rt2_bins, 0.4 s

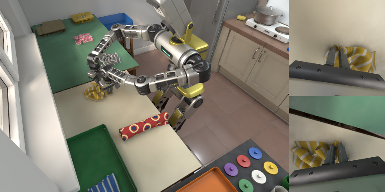R 458 -324 14, 0 0 -100, -88 -48 0, 12. L 420 -194 15, 1 -15 -99, 99 14 -1, 12. Base. Camera 645 728 919, -33 -61 -72, -88 47 0

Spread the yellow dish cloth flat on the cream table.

0 131 130 128 128 128 128 253 131 129 128 128 128 128 246 128 128 128
